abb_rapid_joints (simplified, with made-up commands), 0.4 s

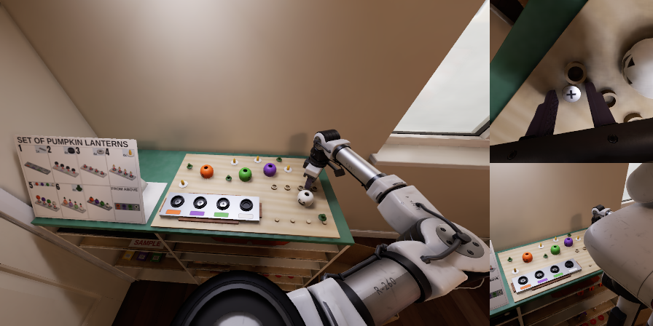R joints 82 92 -93 92 -89 87 -36, 686 -328 901, 0 -1 -100, -71 70 -1, 38. Torso joints 651. Base. Camera 252 -8 1448, 73 -7 -68, -9 -100 0
MoveAbsJ [81.8,91.8,-92.7,91.5,-88.9,87.4,-35.9], v10, fine, tool0;
g_MoveTo 37.5;
Set_torso [651.3];
Set_base [0.0,0.0,0.0];

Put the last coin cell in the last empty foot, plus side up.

MoveAbsJ [81.9,91.8,-92.7,91.6,-88.8,87.6,-35.9], v10, fine, tool0;
g_MoveTo 12.9;
Set_base [-0.2,-0.1,0.0];
